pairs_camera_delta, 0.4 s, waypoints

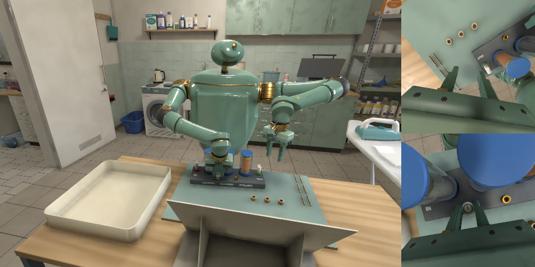R 81 184 953, 2 73 68, 99 7 -10, 27. L 309 94 872, 0 92 40, -60 -32 73, 44. Base. Camera 1479, 0 -92 -40

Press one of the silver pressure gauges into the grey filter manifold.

R: position x=-1 y=+7 z=+3 grip=-9 | base forward=+0 left=+0 turn_left=+0.0
